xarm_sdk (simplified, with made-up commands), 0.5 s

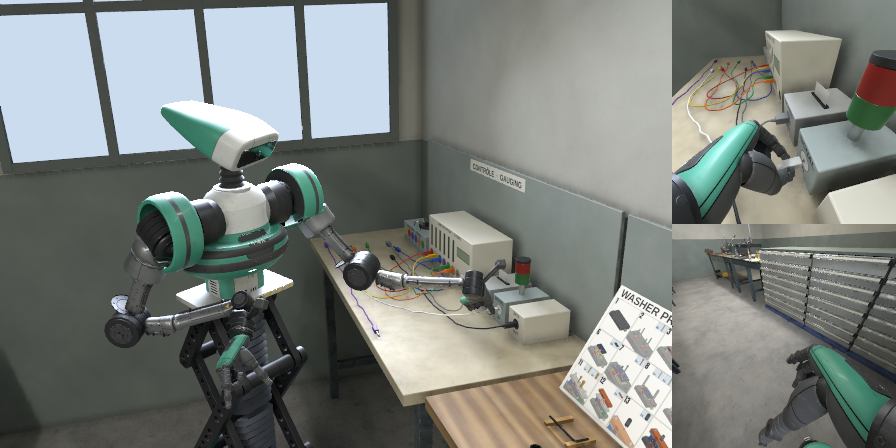R 276 -197 91, 60 0 -80, -1 -100 -1, 72, tips 15 -12 123, 15 106 124, 6 43 74, -10 40 66, -22 39 60. L 449 593 59, 25 52 -81, 89 -46 -2, 1, tips 15 -36 124, 16 -59 126, 7 -45 62, -10 -43 56, -22 -41 51. Base. Camera 1245 -833 850, -68 67 -30, 71 70 -5
right.set_servo_cartesian([276.0, -196.8, 91.0, -179.3, -36.6, -0.9])
right.set_gripper_position(636)
right.move_thumb(15.1, -12.3, 123.0)
right.move_index(15.4, 105.5, 123.8)
right.move_middle(6.0, 43.5, 74.3)
right.move_ring(-9.8, 40.2, 66.3)
right.move_little(-21.5, 38.6, 59.9)
left.set_servo_cartesian([448.5, 593.3, 58.7, -178.6, -35.6, 61.8])
left.set_gripper_position(5)
left.move_thumb(15.2, -36.2, 123.9)
left.move_index(16.2, -58.8, 125.8)
left.move_middle(6.9, -44.6, 62.4)
left.move_ring(-10.0, -42.6, 55.7)
left.move_little(-21.7, -41.5, 50.9)
base.move(0.0, 0.0, 0.0)

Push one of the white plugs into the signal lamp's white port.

right.set_servo_cartesian([276.9, -196.1, 90.9, -179.3, -36.6, -0.9])
right.set_gripper_position(633)
right.move_thumb(14.9, -12.0, 123.1)
right.move_index(15.6, 105.6, 124.2)
right.move_middle(6.0, 43.5, 74.2)
right.move_ring(-9.8, 40.2, 66.2)
right.move_little(-21.3, 38.6, 59.9)
left.set_servo_cartesian([454.1, 598.0, 58.5, -178.8, -36.3, 63.9])
left.set_gripper_position(0)
left.move_thumb(20.7, -66.6, 109.4)
left.move_index(23.0, -24.8, 107.2)
left.move_middle(6.8, -44.7, 62.4)
left.move_ring(-10.6, -42.2, 56.1)
left.move_little(-21.2, -41.0, 51.2)
base.move(0.1, 0.1, 0.0)
